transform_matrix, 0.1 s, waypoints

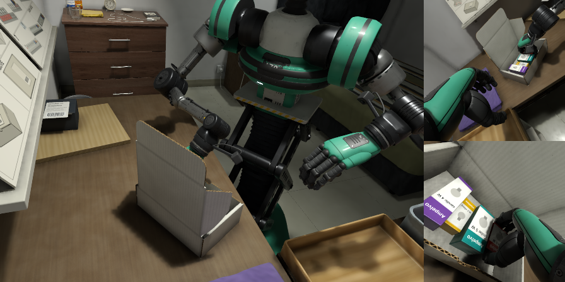R 479 -71 799, 4 -22 -98, 99 -11 6, 55, tips 15 12 125, 21 82 126, 4 82 125, -12 83 122, -28 78 109. L 395 261 990, 6 -17 -98, -74 65 -15, 57, tips 15 -11 124, 22 -84 126, 4 -83 126, -12 -83 121, -28 -85 109. Base. Camera 976 294 1402, -73 -40 -56, -54 83 11
right matrix: 0.123 0.992 0.037 0.479 0.969 -0.112 -0.219 -0.071 -0.213 0.063 -0.975 0.799; gripper: 0.055; thumb: 0.015 0.012 0.125; index: 0.021 0.082 0.126; middle: 0.004 0.082 0.125; ring: -0.012 0.083 0.122; little: -0.028 0.078 0.109
left matrix: -0.668 -0.742 0.056 0.395 -0.739 0.653 -0.167 0.261 0.088 -0.153 -0.984 0.990; gripper: 0.057; thumb: 0.015 -0.011 0.124; index: 0.022 -0.084 0.126; middle: 0.004 -0.083 0.126; ring: -0.012 -0.083 0.121; little: -0.028 -0.085 0.109
base: 0.000 0.000 0.000

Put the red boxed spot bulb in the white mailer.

right matrix: 0.119 0.992 0.034 0.478 0.968 -0.109 -0.224 -0.071 -0.219 0.060 -0.974 0.799; gripper: 0.057; thumb: 0.015 0.011 0.125; index: 0.021 0.084 0.126; middle: 0.004 0.083 0.125; ring: -0.013 0.085 0.122; little: -0.028 0.080 0.109
left matrix: -0.671 -0.740 0.054 0.394 -0.736 0.655 -0.171 0.260 0.091 -0.155 -0.984 0.991; middle: 0.005 -0.083 0.124
